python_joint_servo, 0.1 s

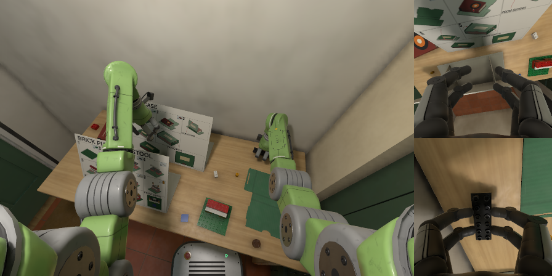R joints 10 25 17 42 148 101 -14, 581 -292 38, 0 -1 -100, -89 46 0, 26, tips 18 -22 130, 18 20 130, -18 21 130, -18 -21 130. L joints 5 -9 96 25 59 -146 114, 520 237 306, 0 0 -100, -49 -87 0, 41, tips 19 28 146, 18 -29 147, -18 -28 146, -18 28 146. Torso joints 827. Base. Head 0 55. Camera 104 0 864, 57 0 -82, 0 -100 0
right.servo_j([0.182, 0.432, 0.301, 0.725, 2.592, 1.757, -0.243])
right.gripper.move(0.026)
right.move_thumb(0.018, -0.022, 0.130)
right.move_index(0.018, 0.020, 0.130)
right.move_middle(-0.018, 0.021, 0.130)
right.move_ring(-0.018, -0.021, 0.130)
left.servo_j([0.088, -0.152, 1.680, 0.428, 1.023, -2.554, 1.997])
left.gripper.move(0.041)
left.move_thumb(0.019, 0.028, 0.146)
left.move_index(0.018, -0.029, 0.147)
left.move_middle(-0.018, -0.028, 0.146)
left.move_ring(-0.018, 0.028, 0.146)
torso.move(0.827)
base.move(0.000, 0.000, 0.000)
head.move(0.000, 0.961)

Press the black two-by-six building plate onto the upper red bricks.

right.servo_j([0.182, 0.408, 0.337, 0.749, 2.569, 1.805, -0.265])
right.gripper.move(0.022)
right.move_thumb(0.018, -0.021, 0.130)
right.move_index(0.018, 0.017, 0.129)
right.move_middle(-0.018, 0.017, 0.129)
right.move_ring(-0.018, -0.016, 0.129)
left.servo_j([0.088, -0.154, 1.682, 0.430, 1.024, -2.554, 1.997])
left.move_index(0.018, -0.029, 0.146)
head.move(0.002, 0.960)
